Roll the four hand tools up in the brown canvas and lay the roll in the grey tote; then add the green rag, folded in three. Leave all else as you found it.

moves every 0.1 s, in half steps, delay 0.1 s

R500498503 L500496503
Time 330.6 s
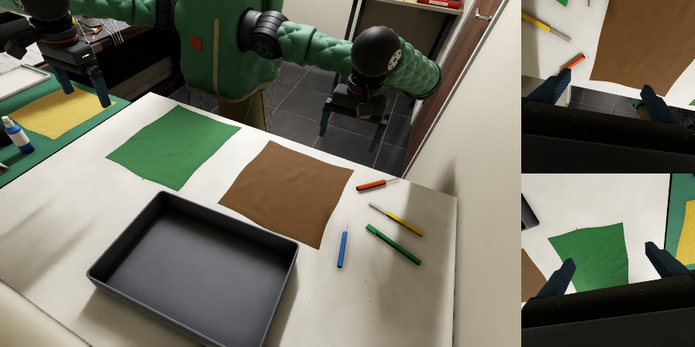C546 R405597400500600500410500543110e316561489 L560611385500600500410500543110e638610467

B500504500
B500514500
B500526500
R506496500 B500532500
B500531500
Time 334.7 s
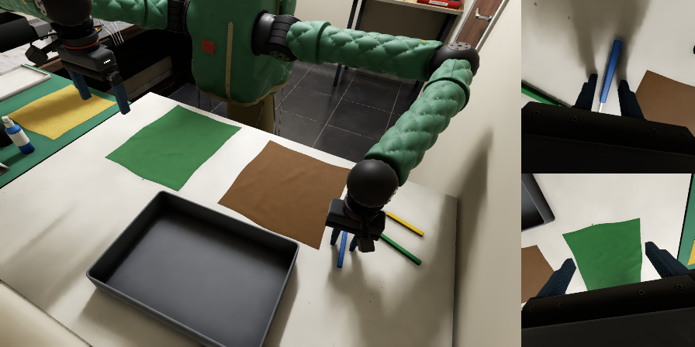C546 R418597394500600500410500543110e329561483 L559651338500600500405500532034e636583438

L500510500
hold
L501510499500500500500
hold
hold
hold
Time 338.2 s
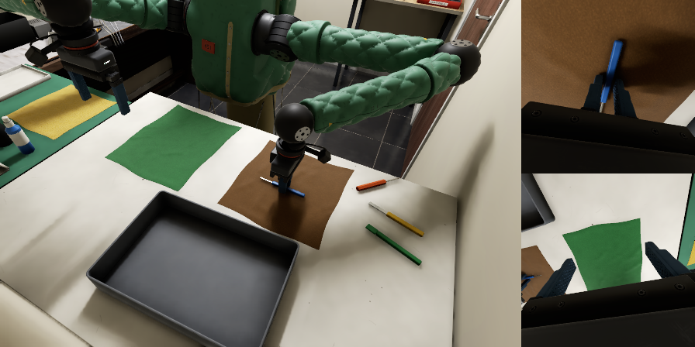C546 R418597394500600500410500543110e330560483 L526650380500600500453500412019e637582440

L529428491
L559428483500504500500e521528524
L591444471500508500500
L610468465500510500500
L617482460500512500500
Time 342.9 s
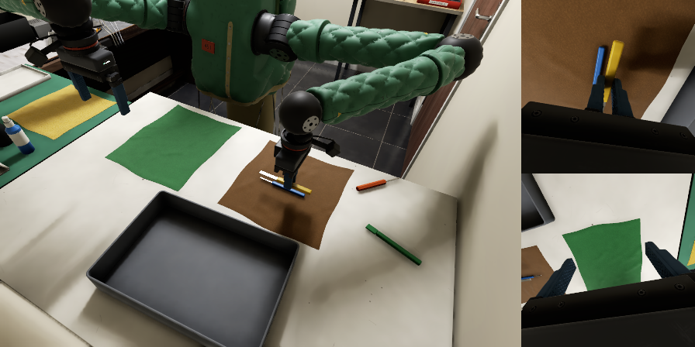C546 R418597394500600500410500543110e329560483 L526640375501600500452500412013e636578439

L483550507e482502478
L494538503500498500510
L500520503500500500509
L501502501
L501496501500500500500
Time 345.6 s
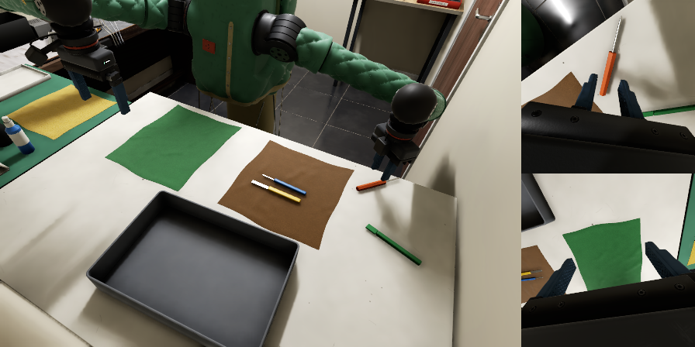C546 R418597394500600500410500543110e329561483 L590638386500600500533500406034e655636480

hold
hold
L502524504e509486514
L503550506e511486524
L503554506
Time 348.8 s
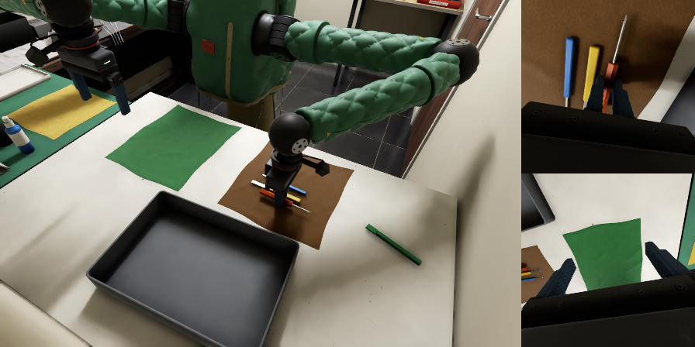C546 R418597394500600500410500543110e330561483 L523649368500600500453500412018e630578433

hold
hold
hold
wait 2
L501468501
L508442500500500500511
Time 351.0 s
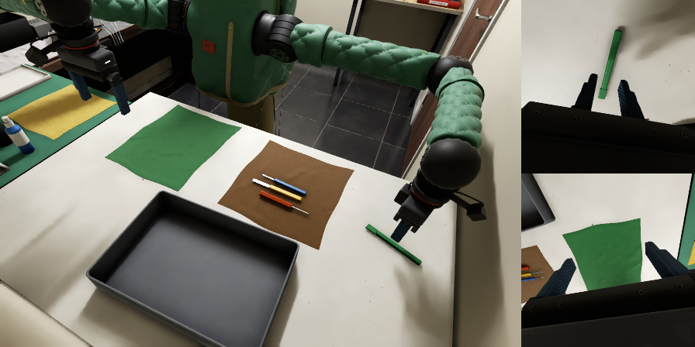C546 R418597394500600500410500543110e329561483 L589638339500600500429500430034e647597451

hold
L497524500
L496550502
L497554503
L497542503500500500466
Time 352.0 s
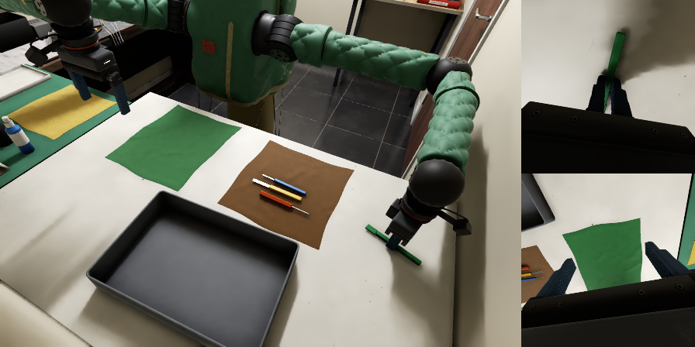C546 R418597394500600500410500543110e329561483 L589650338500600500429500429011e647598451

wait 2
L500496503
L499490504
L496464504
L485436508
L450430520500494500500e485472475
L411444533500490500500
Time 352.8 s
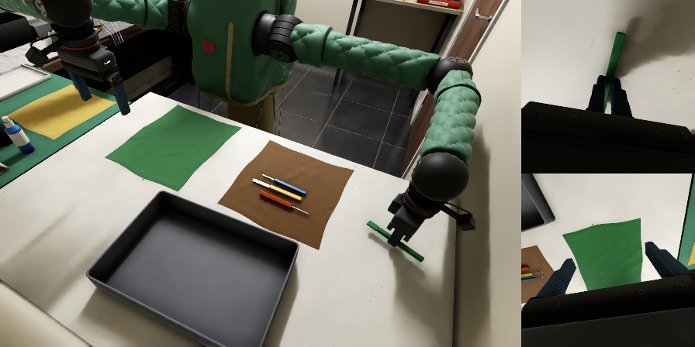C546 R418597394500600500410500543110e329561483 L588644339500600500429500429011e647597451

L385468541500486500500
L373484545500482500500
L375496546501480501500
L374498548501480501500e461450454
L374498548500482500500
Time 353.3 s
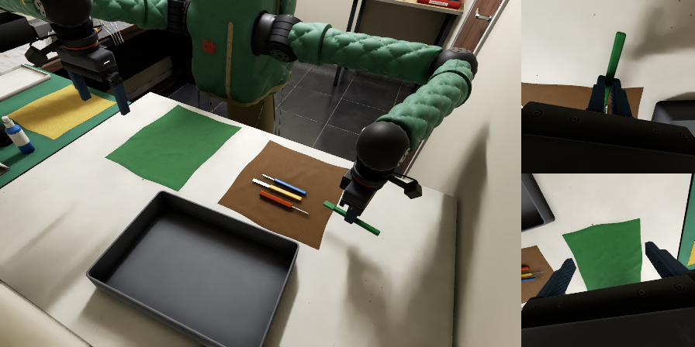C546 R418597394500600500410500543110e329561483 L559637349501600500440500420011e641587444

L372498546499482501500
L376500545500484503500
L387510541501488501500e441450446
L419530530e452476454
L449550521e464492465
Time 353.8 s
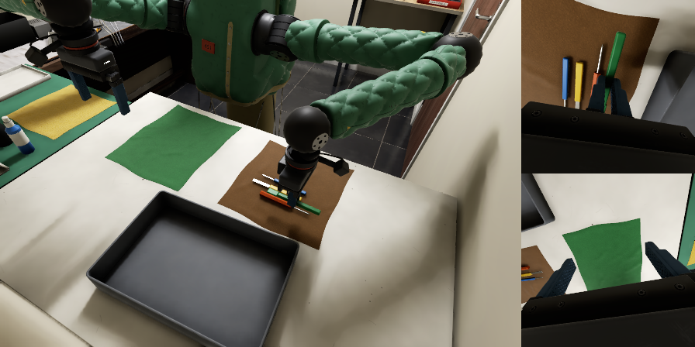C546 R418597394500600500410500543110e330561483 L527638360501600500452501412011e630574433

L478552510
L493540505499500501510
L500520503499500501509
L501506501
hold
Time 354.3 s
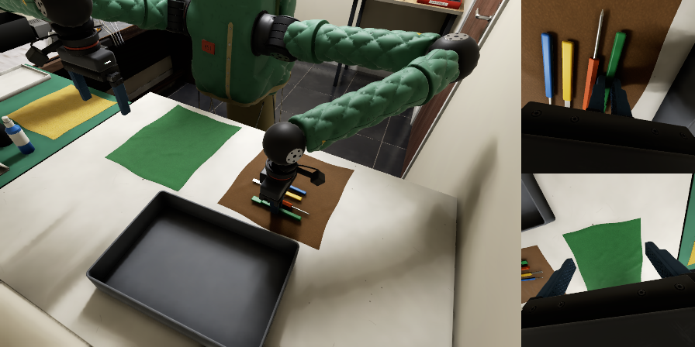C546 R418597394500600500410500543110e330561483 L520650362500600500453500412011e626574429

hold
L500496503
hold
hold
hold
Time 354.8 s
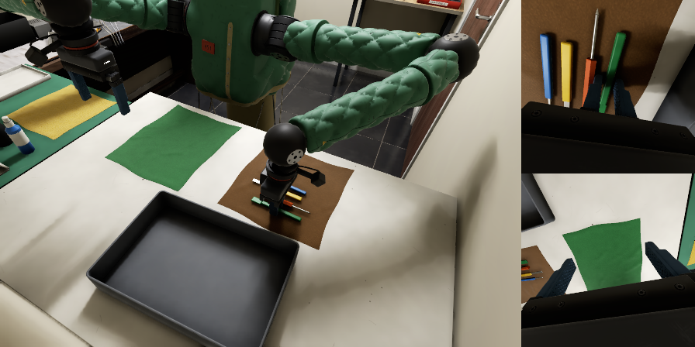C546 R418597394500600500410500543110e330561483 L520650362500600500453500412020e626574429

R528516490500500500460 L506462497
R560536479500500500460 L512434487500506500516
R589556467500502500460e564524432 L523440475500532500500
R604564459500502500460e577528424 L529464467500558500500e496502496
R610568456499502499460e587532422 L531482466500572500500e497508494
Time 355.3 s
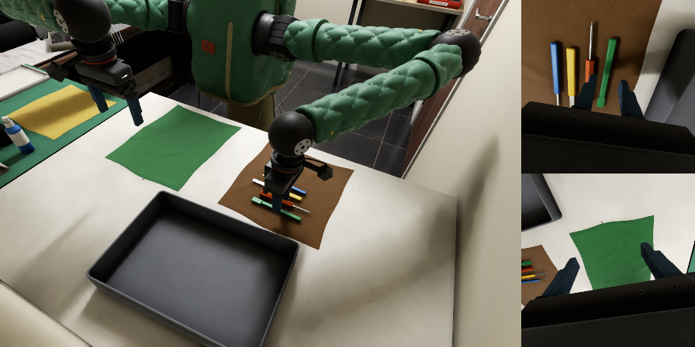C546 R429604390500600501410500544086e337563475 L523641359500600500445500417036e627572430

R610570459499502499467 L531494469499574499500e495508493
R608570460497502500500 L528498469499574499500e494506492
R607566459497502500500 L527498470500574500500e492504490
R608568458 L528498469500576500500e492504490
R607566459500502500500 L530500470499576499500e492504490
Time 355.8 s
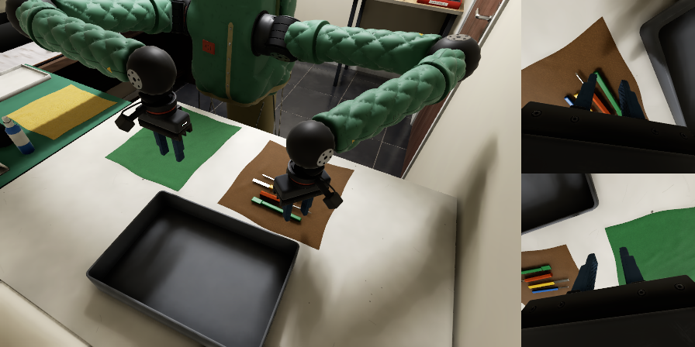C546 R458623378500600500411500546036e359570457 L531639349500600500405500469036e628575431

R593556465 L530502470499574499500e491504489
R581550470499502499500 L528500469500574500500e488494489
R562538476 L529500467500564500500e485482489
R551530482 L528498469499552499500
R529516491 L519496479499530499500
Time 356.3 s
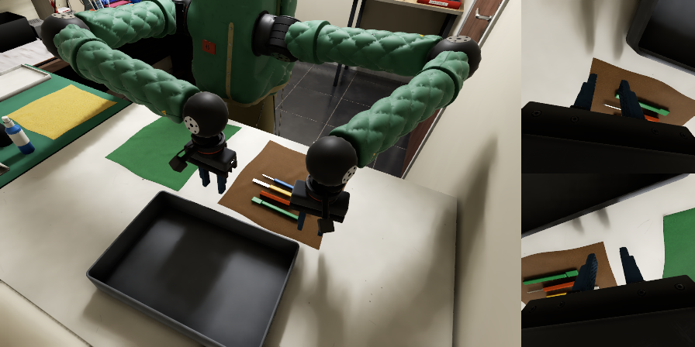C546 R482639368500600501412499547036e382578446 L539641340500600501406500535036e628574431

L507498495500510500500
L500496503
hold
hold
hold
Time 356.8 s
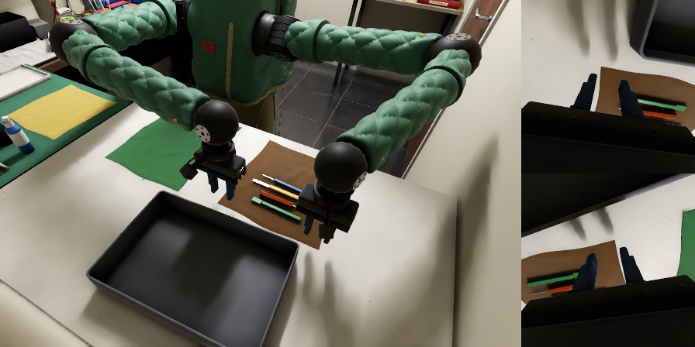C546 R486641366500600500412500547036e385580445 L542641337500600500412500547036e627574431

R500494503
R499494504
hold
R497496503
hold
hold
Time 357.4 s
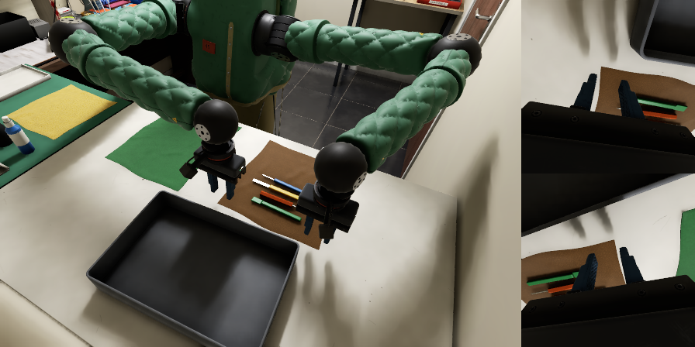C546 R486641367500600500412500547036e385580445 L542641337500600500412500547036e627574431

R497520503 L499520501
R495544506 L499542501500502500500
R496550504 L499548501
R497538503 L499536501
R499518504 L500518503
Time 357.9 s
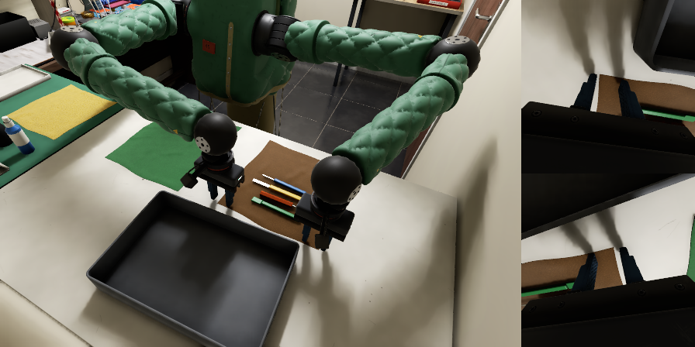C546 R485649367500600500412500547036e384585444 L542649337500600501412500548036e627575430

R499506504499502501488 L499504504497500500488
R503502500 L496502504
R507502498500500500476 L495502506500500500476
R508502497 L492502506
R506502497501500501492 L495502506500500497494
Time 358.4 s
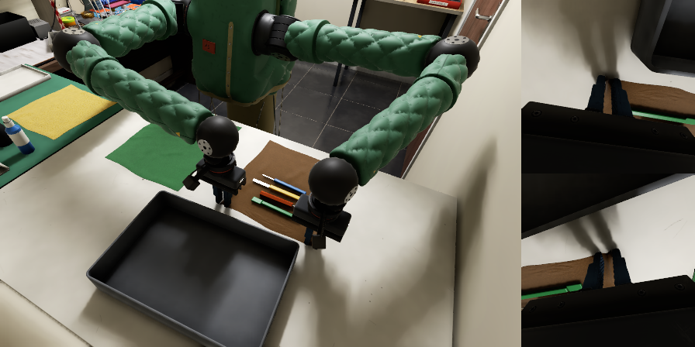C546 R486650366500600499412501547012e385586444 L540650338499600500412499548012e627575429

R506502500501500501494 L493502507500500497494
R506502500 L495502506
R503502500500500500495 L496502504
hold
hold
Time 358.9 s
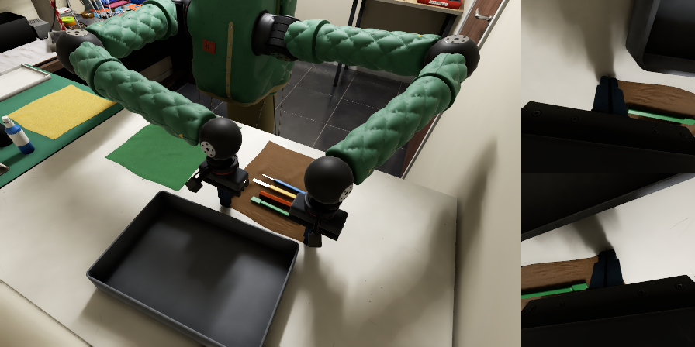C546 R487650366500600500412500547001e387586443 L539650339500600500412500548002e626575429

R505480510497500503500e515488498 L503480511499500501500
R511458521493500505500e513470501 L508456521493500505500
R517438535479500511500e507448507 L516436533479500511500
R522430547465500517500e512426511 L521428543465500517500
R527438554461500522500e521420513 L525438553460500520500
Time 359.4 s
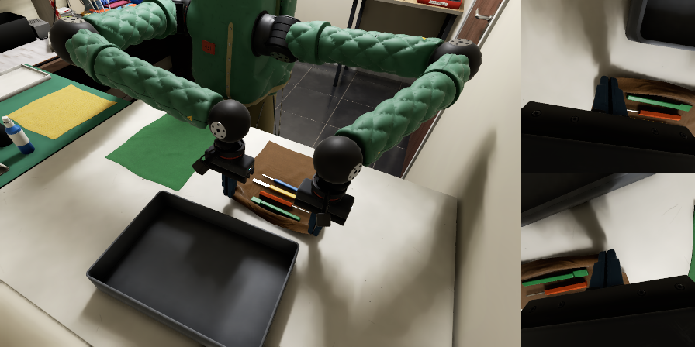C546 R490642370494599490412500547001e387579444 L542642343495599490412500547002e633578435

R528452555461500522500e530426511 L528454555461500522500
R527472557463500520500e537436509 L528476555463500520500
R528488558464500519500e546448506 L527490557464500519500
R528502558466500520500e555456504 L528502558464500519500
R528514558466500520500e567464501 L530514557464500522500e528644612
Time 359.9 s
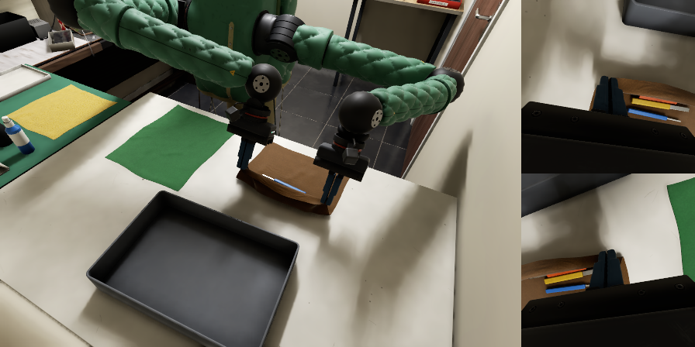C546 R498634385477587457412500547001e393558449 L549634357477587457412501547002e651610460

R528526555467500519500e573476496 L527526554466500520500
R524536548474500514500e566492492 L522536547474500514500
R519542539483500509500e555508490 L518542540485500508500
R513540528492500503500 L511540529492500503500
R510532522 L510532522
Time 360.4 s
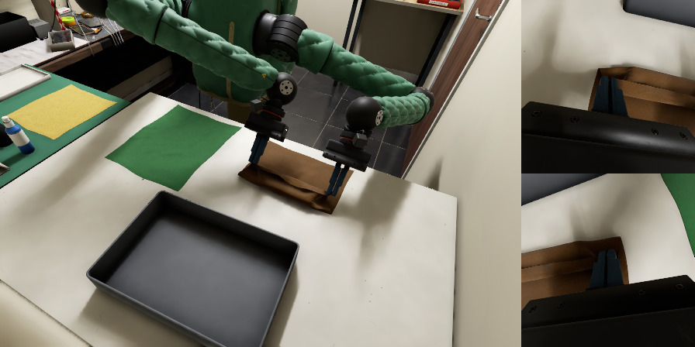C546 R504643397466571438412499547001e408551449 L556643369467571438412500547002e656642488

R505516512 L505516512
R502504507
hold
hold
hold
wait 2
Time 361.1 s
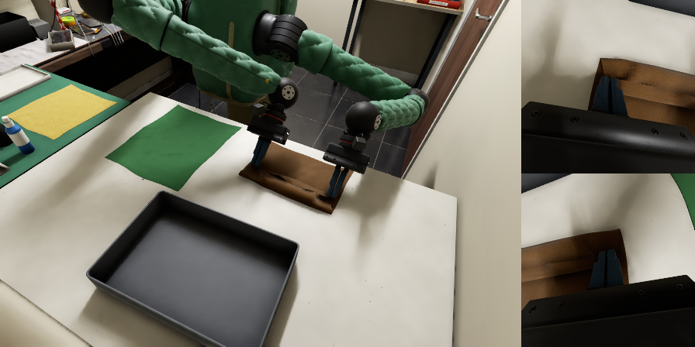C546 R506647399466571438412500547001e411553448 L557647371467571437412500547002e655647494

L500496500
hold
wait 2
R499498504500500500518 L500496506500500500518
R500498506 L502498507
R502496510 L503498508
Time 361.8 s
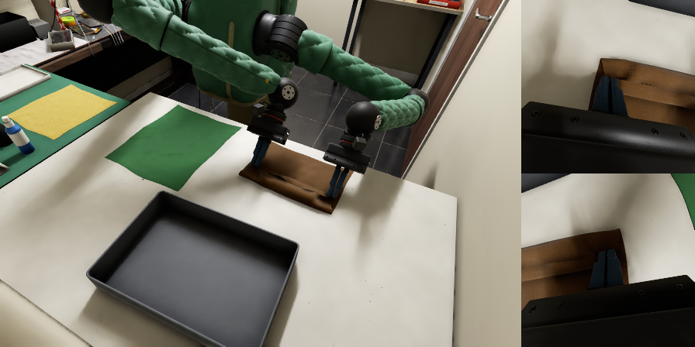C546 R506647399466571438412500547010e411553448 L557647371467571438412500547002e655647493

R506494514500498500500 L506494514500502497500
R516484530507492504500 L513484530501508490500
R525474544517482508516 L518474546503518481516
R526474543532466515500e503492503 L515472546505534467500
R520480532544454520500e492500500 L510478536507546453500
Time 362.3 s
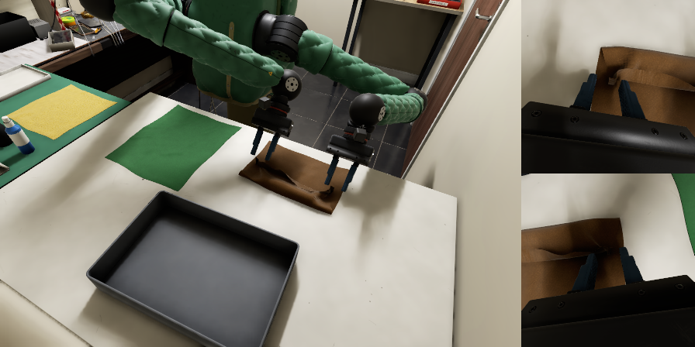C546 R510644406469575441408492538035e411552448 L560644378468575442417508555036e656648497

R517484523548446519500e481512497 L507484531512554448500
R518488525549442514500e480524493 L506486532513558450500
R520490529546440512500 L509488535515562454500
R522494533543438509500 L512494538516562458500
R523498534543434506500 L513496539519564461500
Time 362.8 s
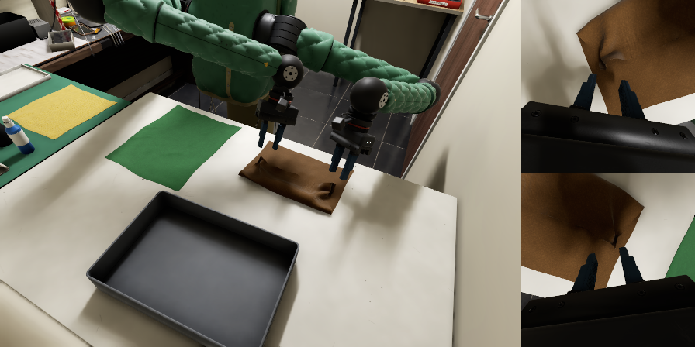C546 R515641413481591464406473481035e406554448 L563641387480591464464527589036e658634489

R523502534541432502500 L511500539519566464500
R522502533538434499500 L512502538522568469500e498456469
R520502534535434497500e491562483 L513502539524568473500
R523502537531438493500e495560485 L513502542523562478500
R523504537525446490500e499558486 L513500542522554482500
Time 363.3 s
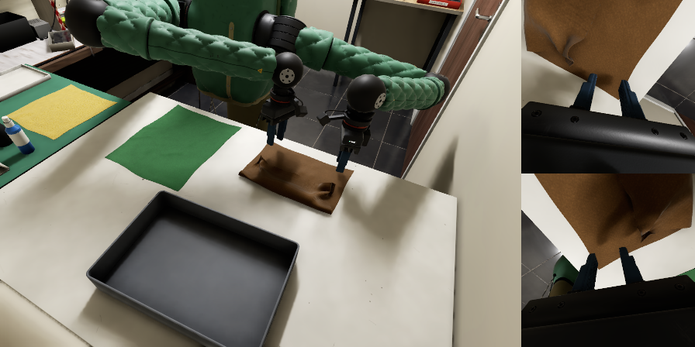C546 R521642421495599491436489424035e400567444 L566642396494599491528510595036e658625482

R515502525515466492500 L509500529515534489500
R505498510506488497500
hold
hold
R497518500 L499518501
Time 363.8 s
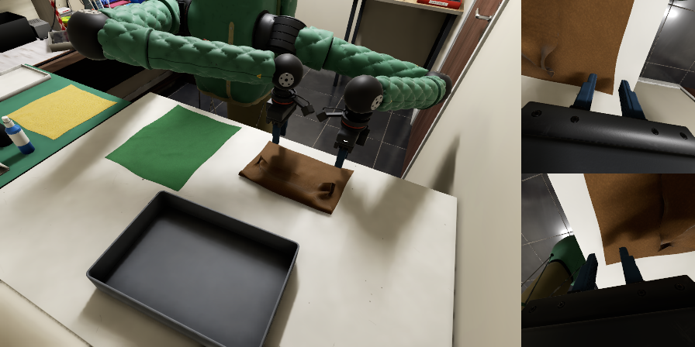C546 R524642425500600500453500412035e399574443 L568642401500600500548500588036e658622480

R496538496 L497538500
R496542496 L497540500499498499500
R499530499 L499530501
R499516504 L499516504
R497504503500498500488 L499504504500500500488
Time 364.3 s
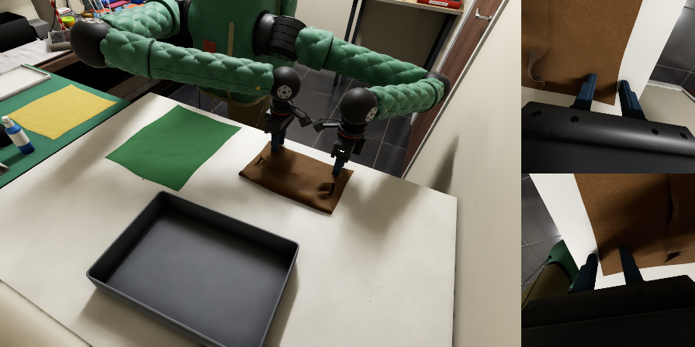C546 R523650424500600500453500412035e399579442 L567650401501600500547500588036e658624482

R497504500 L497504500
R496504496500500500476 L496504496501500501476
R497504494 L497504494
R496504496500500500494 L498504496501500499494
R494504495500500500494 L497504494501500499494
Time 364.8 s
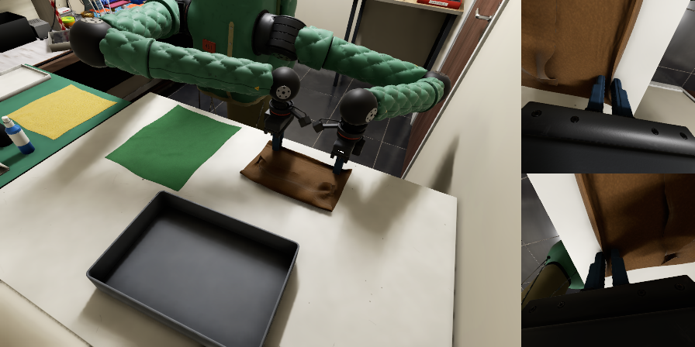C546 R523650423500600500453500412004e399579442 L567650400500600499547501588005e658623481

R494504495 L496504496
R496504496 L497504497
hold
hold
hold
R494480492 L494478495
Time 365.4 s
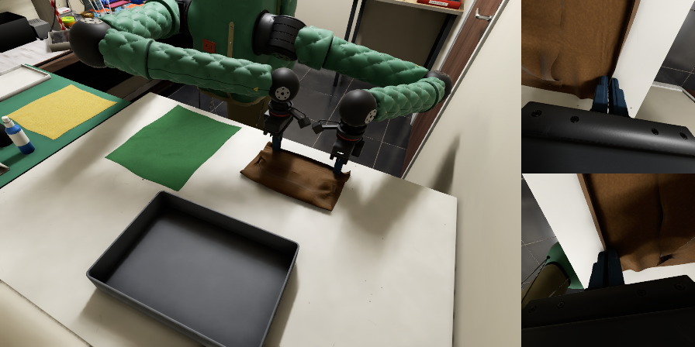C546 R522650422500600500453500412003e399580442 L566650399500600500547500588004e658622480

R489452482501500499500e497484503 L488452484501500499500
R481424467506500497500e489476506 L480424468503500497495
R474412457507500495500 L471410458506500497500
R465418444507500495500 L465416444508500497500
R459428428508500497500 L458428430510500495500
